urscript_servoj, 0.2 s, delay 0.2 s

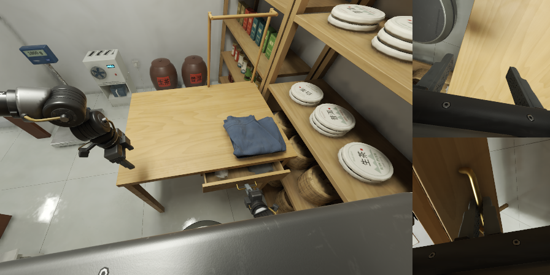R joints -24 26 -42 101 39 -17 109, 333 -257 714, 84 -1 -55, -55 -1 -84, 8. L joints 102 40 -124 118 -55 -3 -96, 456 249 960, 3 -14 -99, 99 17 0, 81. Torso joints 817. Base. Head -9 54. Camera 120 -11 1503, 58 -9 -81, -15 -99 0
servoj([-0.4151, 0.4573, -0.7306, 1.7575, 0.6888, -0.2996, 1.9013]) # right
rq_move(237) # right
servoj([1.7850, 0.6921, -2.1623, 2.0576, -0.9515, -0.0449, -1.6762]) # left
rq_move(68) # left
set_torso([0.817])
set_base([0.000, 0.000, 0.0000])
set_head([-0.1489, 0.9490])

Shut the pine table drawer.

servoj([-0.3262, 0.4390, -0.7045, 1.7166, 0.6286, -0.3465, 1.9299]) # right
rq_move(255) # right
servoj([1.7837, 0.6906, -2.1624, 2.0525, -0.9509, -0.0421, -1.6789]) # left
set_base([0.000, 0.000, -0.0001])
set_head([-0.1507, 0.9486])
